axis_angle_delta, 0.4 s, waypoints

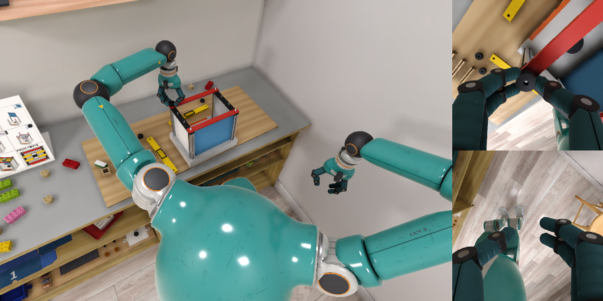R 298 -242 264, 3 1 -100, -6 -100 -1, 31, tips 0 -25 145, 12 23 147, -12 23 147. L 469 416 261, 0 0 -100, 9 -100 0, 16, tips 0 17 144, 12 -16 146, -12 -16 146. Base. Camera -240 -3 1001, 59 13 -79, 32 -94 8

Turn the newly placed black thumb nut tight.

right position: 0.0 0.0 0.0; gripper: 3.0; thumb: 0.0 0.1 0.0; index: 0.0 -0.1 0.0; middle: 0.0 -0.1 -0.1
left position: -0.1 0.1 0.0; rotation: 0.00 0.00 -1.00 52.0; gripper: 0.2; thumb: 0.0 -1.6 -0.7; index: 0.0 1.5 -0.5; middle: 0.0 1.3 -0.5
